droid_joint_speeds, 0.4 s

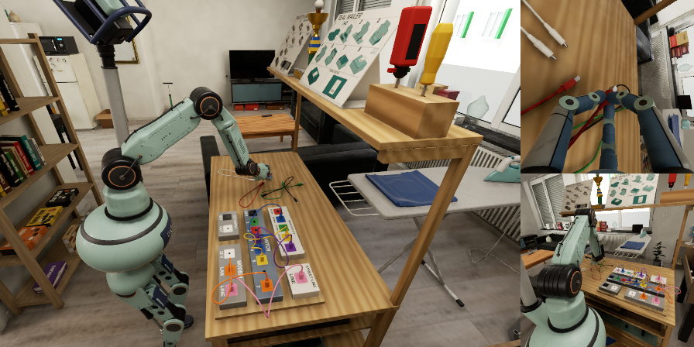R joints -19 49 106 140 39 -106, 579 317 905, 55 63 -55, 83 -36 42, 6, tips 0 -11 147, 7 4 144, -11 10 147. Torso joints 316. Base. Camera 351 -819 1580, 14 85 -50, 99 -16 0

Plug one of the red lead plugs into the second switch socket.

[-0.02, -0.46, 0.27, -0.21, 0.04, 0.19, 1.00, 0.000, 0.000, 0.000, 0.000, 0.000, 0.000, 0.003, 0.000, -0.002, 0.000, 0.000, 0.000, 0.000]
